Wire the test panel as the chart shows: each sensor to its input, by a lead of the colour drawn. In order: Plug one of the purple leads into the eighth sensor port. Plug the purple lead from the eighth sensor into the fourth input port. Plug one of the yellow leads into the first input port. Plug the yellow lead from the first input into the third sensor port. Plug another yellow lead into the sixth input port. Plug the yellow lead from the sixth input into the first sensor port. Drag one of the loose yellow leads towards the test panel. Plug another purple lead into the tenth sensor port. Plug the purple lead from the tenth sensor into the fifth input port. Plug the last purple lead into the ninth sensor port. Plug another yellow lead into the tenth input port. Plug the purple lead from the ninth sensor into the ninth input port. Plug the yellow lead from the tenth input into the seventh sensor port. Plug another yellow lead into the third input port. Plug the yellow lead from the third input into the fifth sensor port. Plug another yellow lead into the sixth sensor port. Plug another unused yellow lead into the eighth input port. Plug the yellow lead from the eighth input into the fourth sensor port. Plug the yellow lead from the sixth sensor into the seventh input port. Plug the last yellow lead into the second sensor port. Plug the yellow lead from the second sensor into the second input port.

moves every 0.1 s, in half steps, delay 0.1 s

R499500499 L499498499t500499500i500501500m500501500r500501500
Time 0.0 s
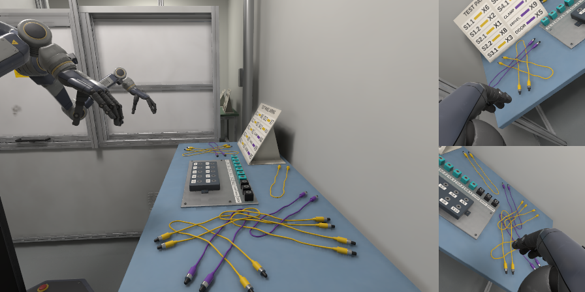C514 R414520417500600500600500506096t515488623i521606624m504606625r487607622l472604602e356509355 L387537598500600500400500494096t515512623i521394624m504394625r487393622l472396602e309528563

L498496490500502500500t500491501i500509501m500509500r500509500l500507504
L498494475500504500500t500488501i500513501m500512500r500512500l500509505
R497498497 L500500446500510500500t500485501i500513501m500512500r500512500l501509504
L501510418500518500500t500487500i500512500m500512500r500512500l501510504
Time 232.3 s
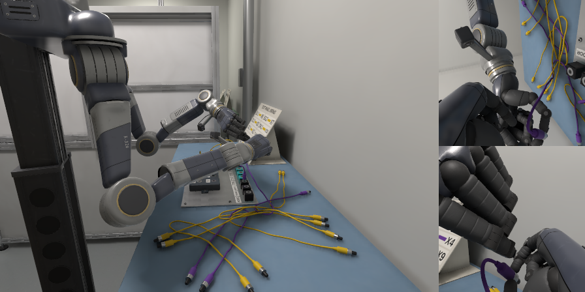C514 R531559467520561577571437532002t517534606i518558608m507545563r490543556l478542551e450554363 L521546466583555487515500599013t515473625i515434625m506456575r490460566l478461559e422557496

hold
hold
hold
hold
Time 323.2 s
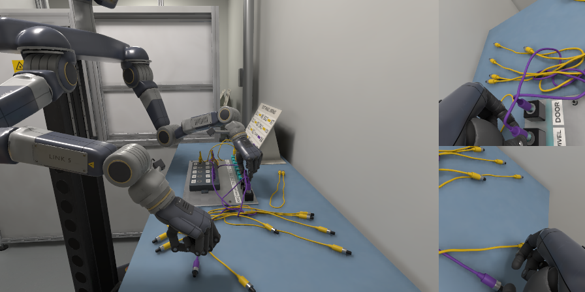C514 R484584362500600500600500499010t517529606i517565608m507544574r490540566l479539559e381519360 L521578453505600502445501583001t519465623i516443626m507455563r490457556l478459551e442552510

L498502506
L498504506t498480492i504521490
L496508504t499478491i505524489
Lt499478491
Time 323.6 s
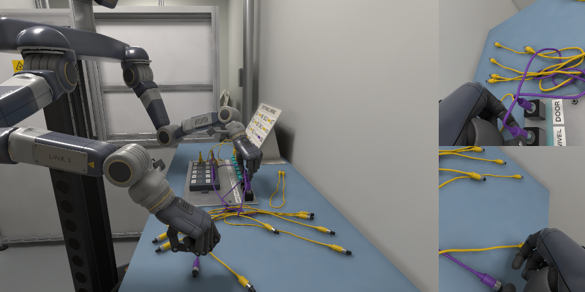C514 R484583362500600500600500499010t517529606i517565608m507544574r490540566l479539559e380519360 L521578453505600502445502583001t518465623i516443625m507455563r490457556l478459551e442552510

L497510503
Lt499478491
hold
hold
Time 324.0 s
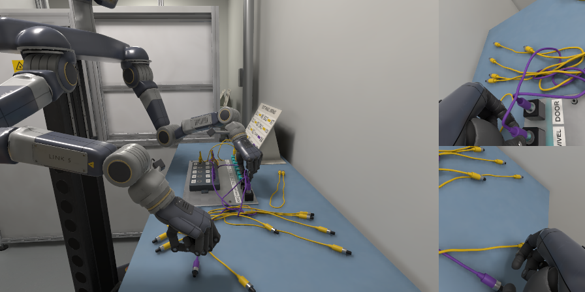C514 R483583362500600500600500499010t517529606i517565608m507544574r490540566l479539559e381519360 L521579453505600502445502583001t518465623i516443625m507455563r490457556l478459551e442552510

L496510504
L496512504
L495516506
L495520506
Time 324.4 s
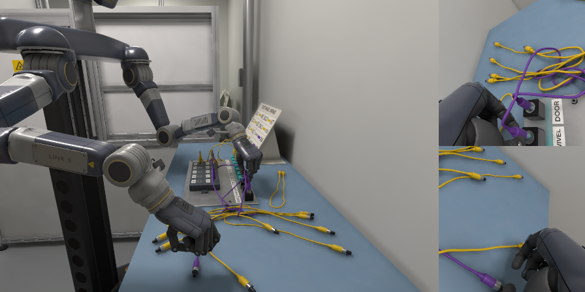C514 R483583362500600500600500499010t517529606i517565608m507544574r490540566l479539559e381519360 L521579453505600501444502583001t517465623i516443625m507455563r490457556l478459551e442552511

L498520506
L498522506
L495524506
L495524506
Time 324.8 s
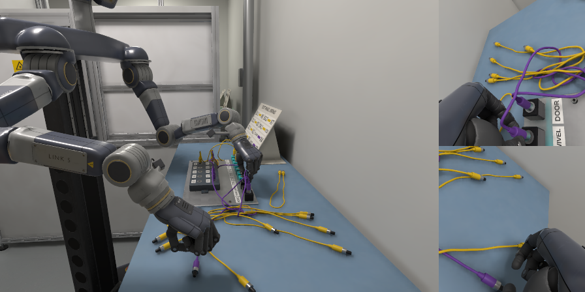C514 R483583362500600500600500499010t517529606i517565608m507544574r490540566l479539559e381519360 L521580453506600501444503583001t516465623i516443625m507455563r490457556l478459551e442552511

L496520504501500501500t500479491
hold
hold
R504478501 L496510504
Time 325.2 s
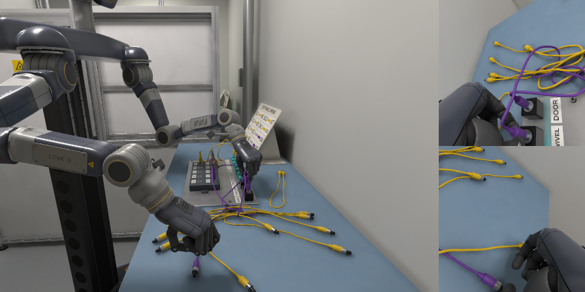C514 R483583362500600500600500499010t517529606i517565608m507544574r490540566l479539559e381519360 L521580453506600501444503583001t516465623i516443625m507455563r490457556l478459551e441552511

R514458496497498500500 L496504504t499483494i503519492
R546448484489488501500 Lt500494499i501507498
R575450473479478500500e576462493 L498504506t500501500i500499500
R592472469473472497500e590474504 L498500506t500502500i500498500
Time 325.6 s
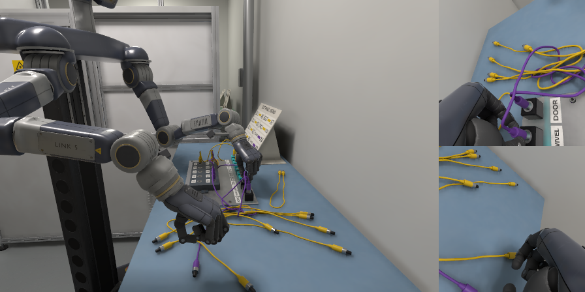C514 R491575359500600494600500505010t517529606i517565608m507544574r490540566l479539559e385515358 L521580453505600501444502583002t516466624i516442626m507455563r490457556l478459551e441552511

R592502469471472496500e593494518 L498492506t500503500i500497500
R574532474477478496500e575510527 L497480503t500504500
R548546481486486495500e556522528 L497468500t500501500
R525542490493494496500 L496462502
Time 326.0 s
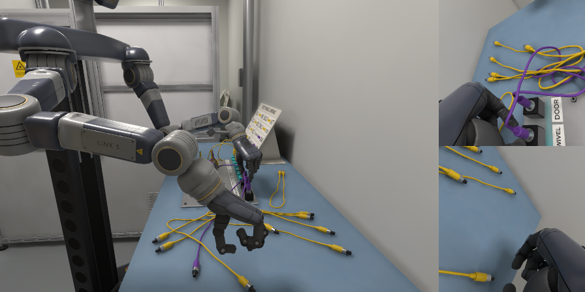C514 R509577352505597477597501523010t517529606i517565608m507544574r490540566l479539559e404512361 L521578454505600502444501583007t516469623i516439626m507455563r490457556l478459551e441552511

R508530497 L496462502i499497499m500500502r500501502l500501501
R499516501 L499470501t499501501m500503504r500502504l501503503
L499480501m500501507r500501503l500502505
R497500503 L500490503m500500504r500501506
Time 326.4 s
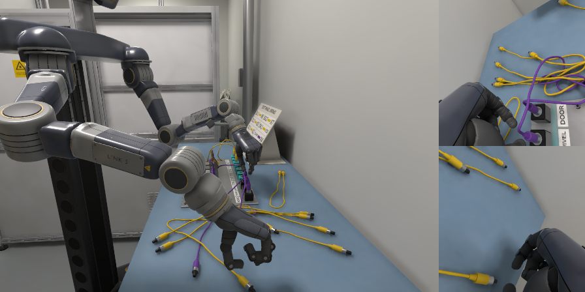C514 R512583351506597475597500525010t517529606i517565608m507544574r490540566l479539559e408516364 L521571454505600502444501583008t516469624i515437625m507456565r490458558l478460552e443551510

Lt500501500m500500503l500500502
Lm500500502r500501505l501500502
Lr500500502
Lm499500502r500500502l501500502
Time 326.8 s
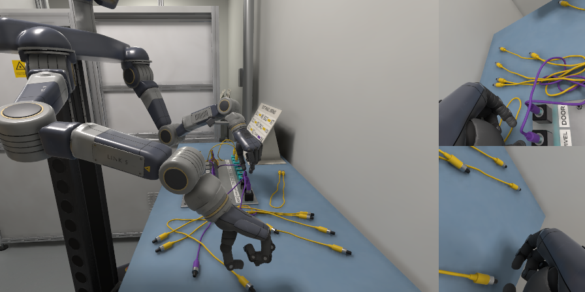C514 R512583351506597475597500525010t517529606i517565608m507544574r490540566l479539559e408516364 L521570454505600502444501583009t515471624i515435625m507457570r490460565l479461557e444551509

Lm499500502l500500502
Lm500500502
R497496503 Lm500500502
Lm500499502
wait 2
R496510504t500498500i500502499
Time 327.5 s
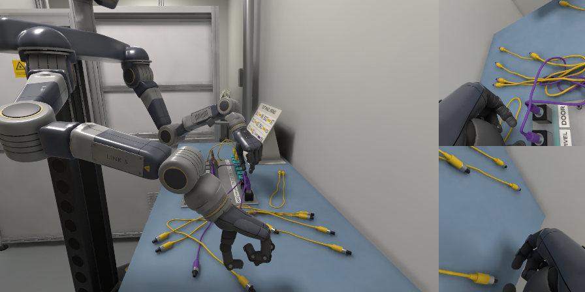C514 R511583351506597475597500525010t517529606i517565608m507544574r490540566l479539559e408516364 L521570454505600502444501583010t515471624i515435625m506457574r490460566l479461559e444551509

R495522506
R496534504i500501500
R497540503
R499540504
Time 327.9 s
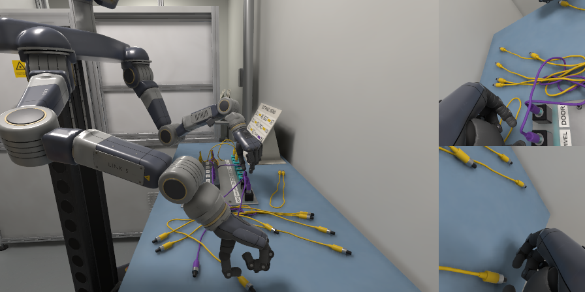C514 R511589351506597475597500525013t517527606i517566608m507544574r490540566l479539559e408519365 L521570454505600502444501583010t515471624i515435625m506457574r490460566l479461559e444551509

R499532504
R497522503
R497514503
R497506503
